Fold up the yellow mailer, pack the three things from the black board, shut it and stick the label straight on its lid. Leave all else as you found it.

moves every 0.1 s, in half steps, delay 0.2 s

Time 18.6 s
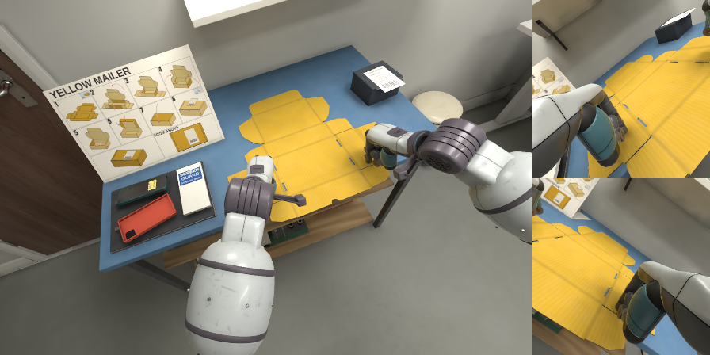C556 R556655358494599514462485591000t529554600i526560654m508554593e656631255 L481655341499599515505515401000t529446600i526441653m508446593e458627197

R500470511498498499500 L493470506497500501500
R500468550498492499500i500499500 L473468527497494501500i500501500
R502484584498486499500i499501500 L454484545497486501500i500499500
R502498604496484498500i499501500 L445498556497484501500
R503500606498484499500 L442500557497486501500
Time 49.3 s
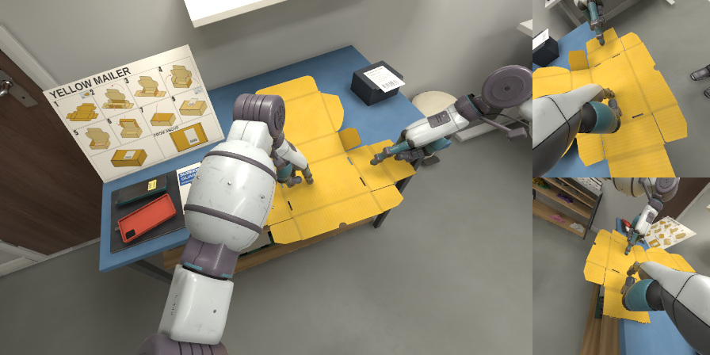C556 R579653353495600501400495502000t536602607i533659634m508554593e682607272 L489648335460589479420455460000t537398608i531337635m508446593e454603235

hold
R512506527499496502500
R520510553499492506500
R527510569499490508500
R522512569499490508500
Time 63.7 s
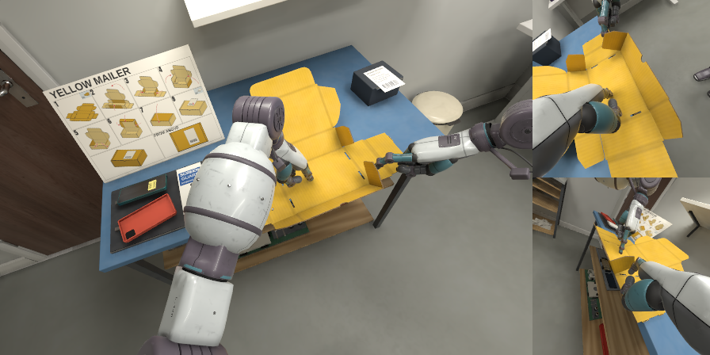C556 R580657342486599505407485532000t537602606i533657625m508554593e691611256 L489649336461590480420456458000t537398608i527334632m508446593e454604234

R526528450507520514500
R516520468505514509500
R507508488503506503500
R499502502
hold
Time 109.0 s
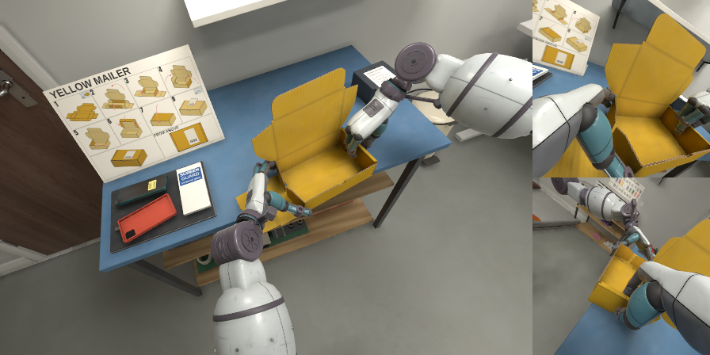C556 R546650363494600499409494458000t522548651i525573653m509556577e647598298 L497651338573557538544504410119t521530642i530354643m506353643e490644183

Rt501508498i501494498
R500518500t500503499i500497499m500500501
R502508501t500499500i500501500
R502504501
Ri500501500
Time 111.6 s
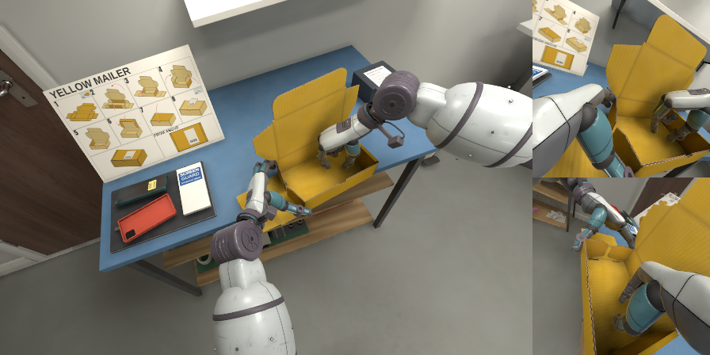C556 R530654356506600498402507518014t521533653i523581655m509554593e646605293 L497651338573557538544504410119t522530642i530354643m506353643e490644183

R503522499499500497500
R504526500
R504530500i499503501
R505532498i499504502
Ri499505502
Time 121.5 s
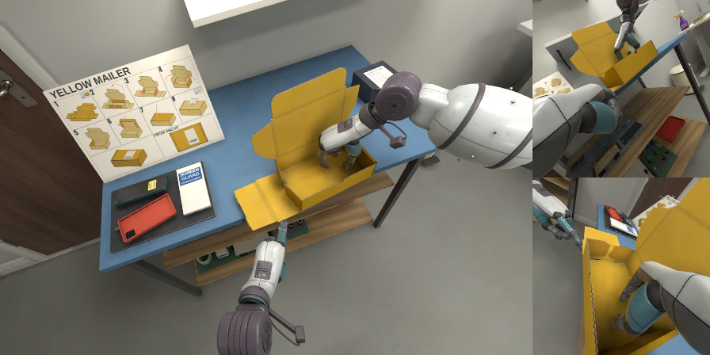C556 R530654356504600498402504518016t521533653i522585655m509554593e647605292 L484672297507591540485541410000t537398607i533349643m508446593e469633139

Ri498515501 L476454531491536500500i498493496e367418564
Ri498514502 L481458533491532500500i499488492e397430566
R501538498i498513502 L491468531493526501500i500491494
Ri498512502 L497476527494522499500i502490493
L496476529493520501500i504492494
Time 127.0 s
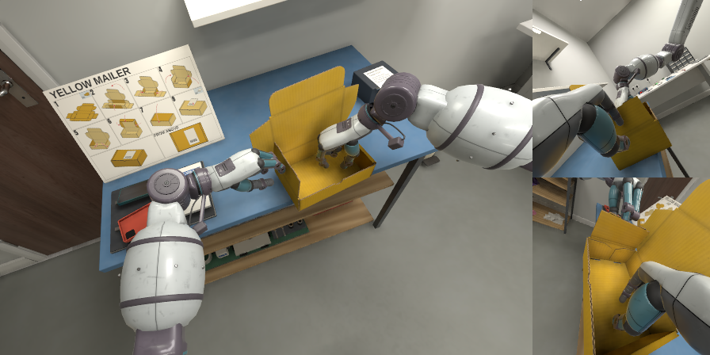C556 R529654356503600499402504519015t521533653i523583655m509554593e646606292 L488635337559576529432566467012t521465653i523419655m509446593e448617207

L522518514484500530500
L515514511482500536500i499497501e466462518
L511514509482498536500i499497501e466458522
L509514508482500536500
L508516508483500534500
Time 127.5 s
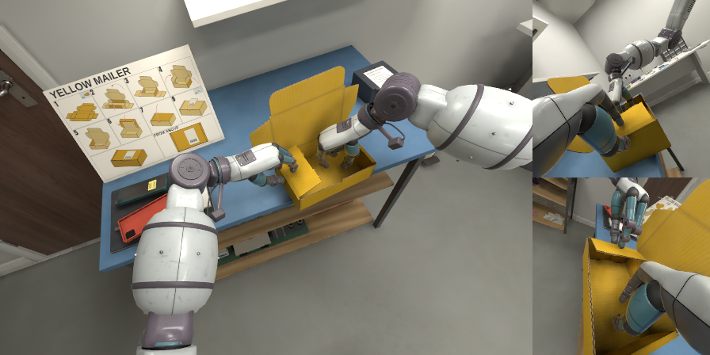C556 R529654356503600499402504519015t521533653i523583655m509554593e646606292 L495639340544587521422549462012t521465653i523419655m509446593e446613212

Ri500501501 L508516508483500534500
L508518508483500534500
L505518509484500532500i500500499
L501524507484500530500
L498530504487500525500
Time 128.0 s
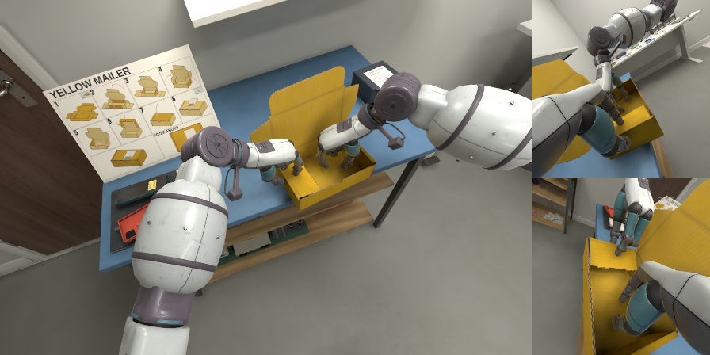C556 R529654356503600499402504519015t521533653i523583655m509554593e646606292 L496642340516598508412518457013t521465653i523417655m509446593e442604219

L498530504490500518500
L497530503493500512500
L497530503495500511500i500501500
Ri500500501 L497524503497500507500
Li500502500
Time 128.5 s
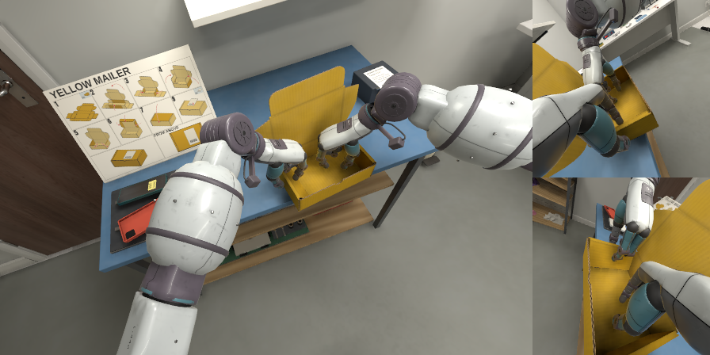C556 R529654356503600499402503519015t521533653i523583655m509554593e646606292 L496647340498600499410497456013t521465653i523417655m509446593e443600226

Ri501500500 Li500503500
hold
hold
Li500503500
L497508503497500501500t500498500i500501500
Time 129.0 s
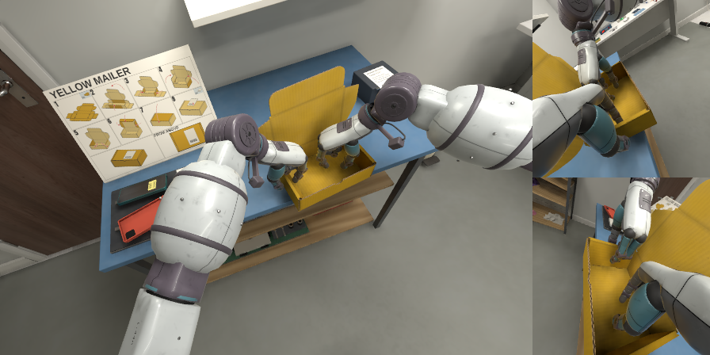C556 R529654356503600499402503519015t521533653i523583655m509554593e646606292 L496649340494600498411494456013t521465653i523417655m509446592e443600226

Lt500495500
L496506505497500503500t500495500i500500499
L494504504499500502500t500495500i500500499
L493502501502500496500t500496500i500501500
Ri500499501 L491502500505500489500t500496500i500499500
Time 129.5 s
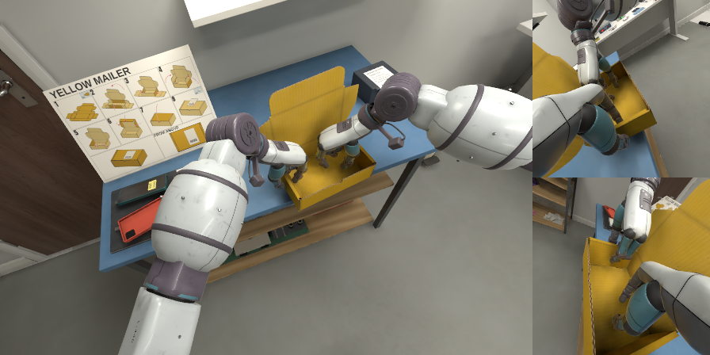C556 R529654356503600499402503519015t521533653i523583655m509554593e646606292 L496649340493600497411492456009t521461653i523417655m509446592e443600227

R509538495 L489502500507500484500t500496500i500499500
L489502500509500480500t500496500
L489502500510500478500t500500499i500502500
L488504501510500478500t501490496i502515497m500500498
L491504500510500478500t503478491i504527492m500501496
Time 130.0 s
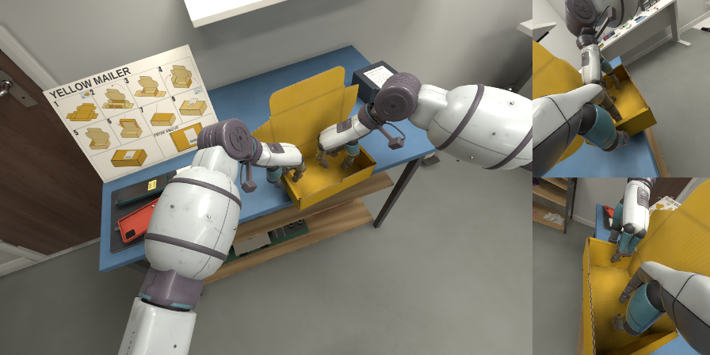C556 R529654356503600499402503519015t521533653i523583655m509554593e646606292 L495648340502600501410502456006t521455653i523412655m509446593e442602223

L492504503506498485500t503471488i505533489
L497502503503498493500t503473488i504528490m500500496
Li505528490m500500496
Lm500500496
Ri501500500 Lm500500496
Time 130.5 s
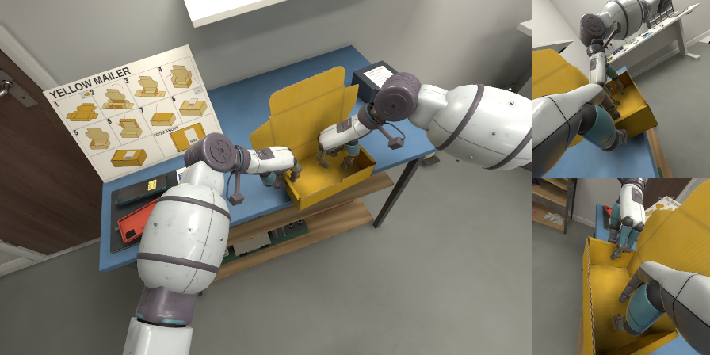C556 R529654356503600499402503519014t521533653i523582655m509554593e646606292 L494649339515599507412517456000t522451651i523418654m509446588e443606218

Lm500500496
hold
L501498503t503475489m500499497
hold
hold
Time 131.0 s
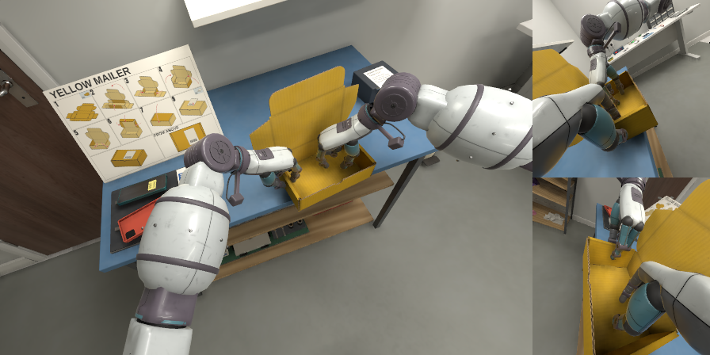C556 R529654356503600498402503519015t521533653i523583655m509554593e646606292 L494649339516598507412517456000t522450651i524418654m509446582e443606218

Lm500499498
hold
hold
hold
Ri500500501
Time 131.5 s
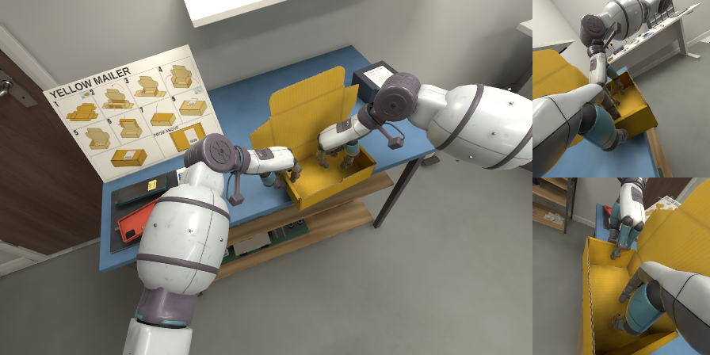C556 R529654356503600498402504519015t521533653i523583655m509554593e646606292 L494648339516598507412517456000t522451651i524419654m509444579e443606218

hold
hold
L501498503500502500500t503472488
hold
hold
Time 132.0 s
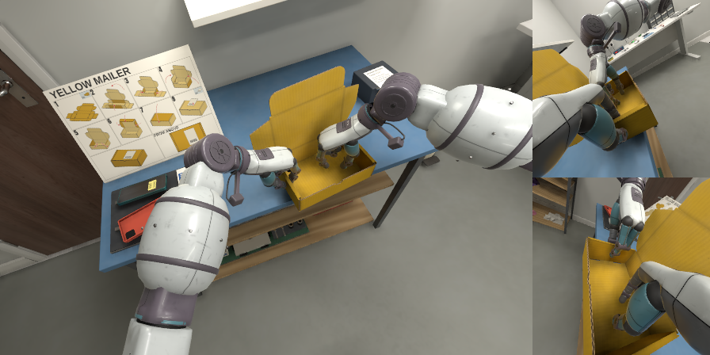C556 R529654356503600498402504519014t521533653i523582655m509554593e646606292 L494648339516598507412517456000t523449651i525426652m509444578e443606218

Ri500501500 L503502503494500508500
L507504505489500519500
L508504506486500527500
Ri500501501 L508506506486500527500
R509538495 L508506506486500527500
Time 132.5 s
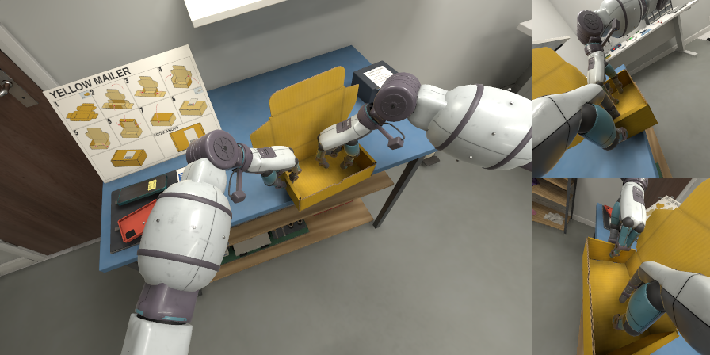C556 R529654356503600498402504519014t521533653i523582654m509554593e646606292 L494648339510599505411511456000t523449651i525425652m509444578e442604220

R509540495 L507508505488500523500t503472487i503520493
L505508504491500516500e501482522
L503506503496500505500
L498506504504500491500
L496504500509500480500
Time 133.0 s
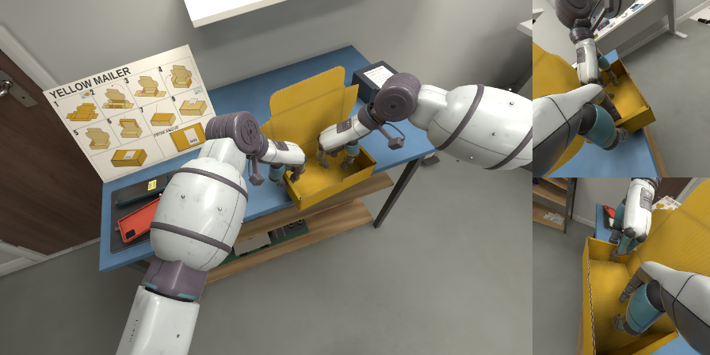C556 R529654356503600499402503519014t521533653i523582654m509554593e646606292 L495648340490599495411489456000t523450652i524426652m509444578e443599228

L494504499511500474500
L494504499511500474500
Ri500502502 L495504502512500477500
L497504503511500481500
hold
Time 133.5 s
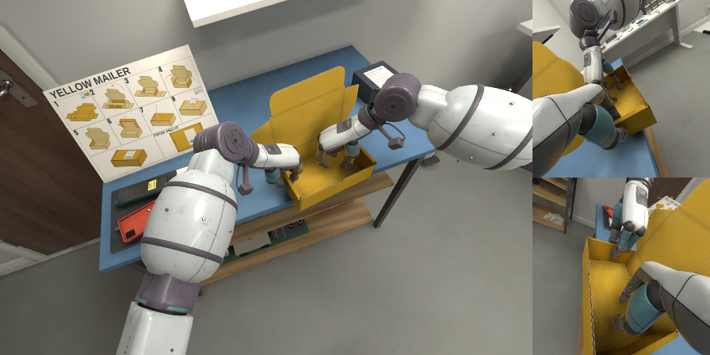C556 R529654356503600499402503519014t521533653i523582654m509554593e646606292 L494648339505600502411506456000t522449652i524425653m509444578e442602222

R509540495
hold
hold
Ri500503500 L502506505497500501500t503478490i503517494
L504512506496500505500t503481492i502513495
L506518507493500510500t502484493i501511496
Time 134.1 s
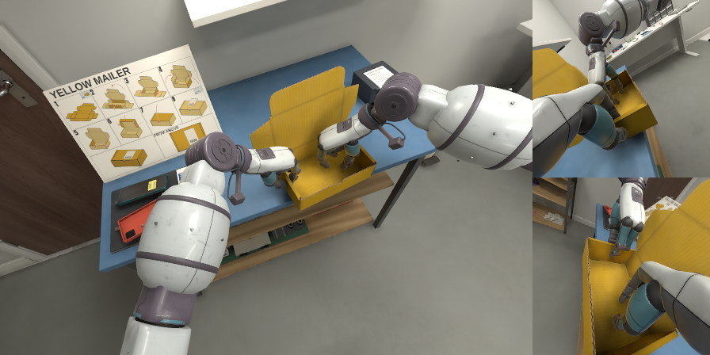C556 R529654356503600499402503519014t521533653i523582655m509554593e646606292 L494648339513599507411515456000t522448651i524425653m509444578e442604218

L507524505492500514500t502485494i501509497
L505526504493502512500t502487495i501508498
L502528505i501507499
L502530505t500489496i501509497
Ri500501501 L503530503t500490497
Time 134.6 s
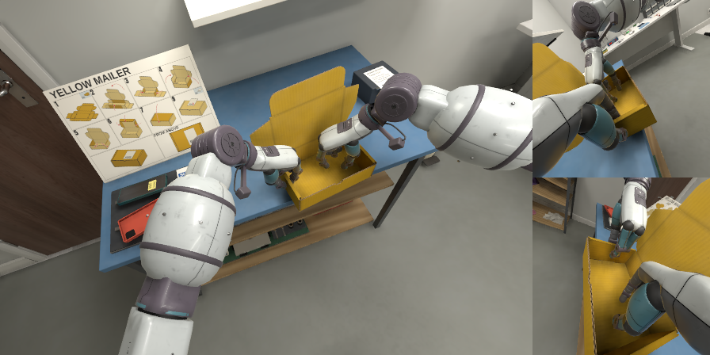C556 R529654356503600499402504519015t521533653i523583655m509554593e646605292 L494649339505600503410506456000t523448651i524424653m509444578e442602221

L503526503
Li501508498
hold
Li501507498
Ri500501501 Lt501489496
R506536496 L501524503t501486495i502510497m500500502
R505516498 L501516503t502479491i503517494
R505494498i500500501 L499510502t502478491i503518494
R503492499 L499508502t502477491i503519493
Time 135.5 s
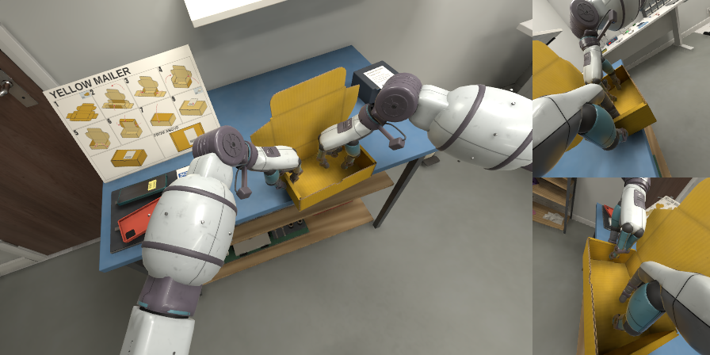C556 R529654356503600499402504519015t521533653i523584655m509554593e646606292 L494650340505600503410506456000t522450652i524425653m509444577e443603222

R501492503 L499508502m500500501
R495498511499502497500i500499499 L495508511499502502500t502478491
R491502520499504497500i500499499 L490508524500504500500
R486504531500508500500 L481508538498506499500
R486506537500508500500 L478508545498508499500
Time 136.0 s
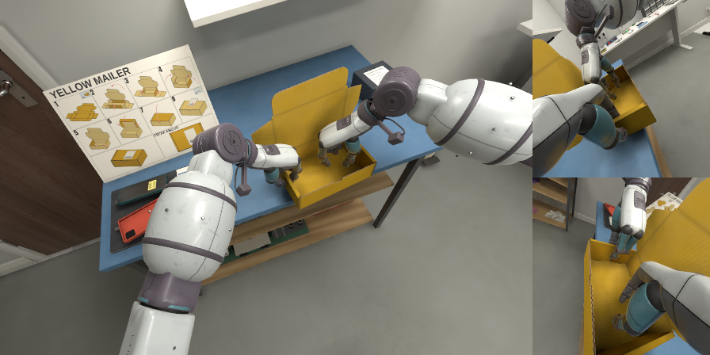C556 R530652357507600497402507520015t521533653i523583655m509554593e646604294 L494650341505600503410506457000t522448652i524425653m509444578e443602222

R486506537500510500500 L478508549499508502500
R484504537500508500500 L479508548499508502500
R486504531500508500500 L481508542499508502500
R490504528500506500500 L485508535500506500500
R494506515 L491508520500504500500
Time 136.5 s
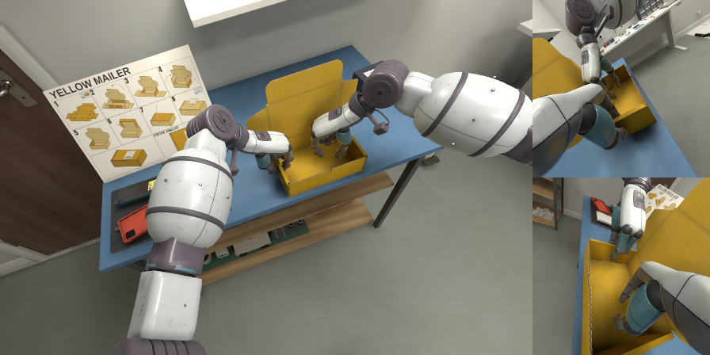C556 R526652366507600496404507526014t521533653i523582655m509554593e639603296 L489650353505600502407506463000t522448652i524425653m509444578e448598234

hold
L498508499499500502500
hold
R500504500
hold
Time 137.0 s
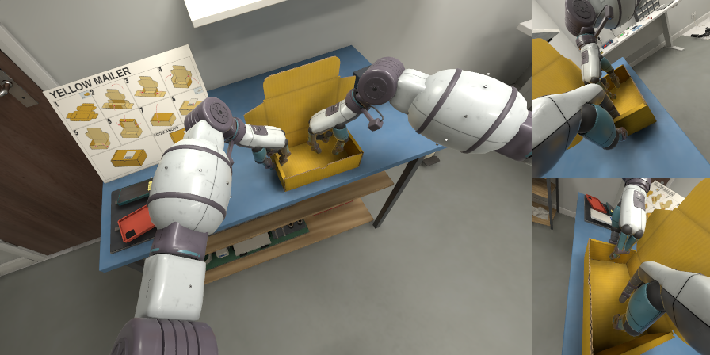C556 R525652368507600496404507528014t521533653i523582655m509554593e636602297 L487650357505600502406506466000t522448652i524425653m509444578e451596240

hold
R499506502
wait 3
R500506500
R500520500
R500536500
